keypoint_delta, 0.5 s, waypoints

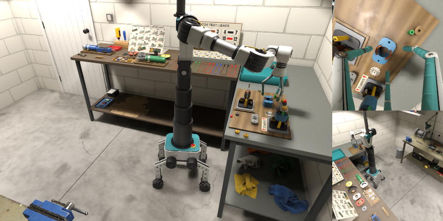R 695 731 1283, -1 100 0, 93 1 -36, 104, tips 0 -59 199, 50 29 199, -50 29 199. Base. Camera 1658, -1 54 84, 100 2 0

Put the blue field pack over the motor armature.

R499541500499501502508499499t500500500i500500500m499500500 B500500500
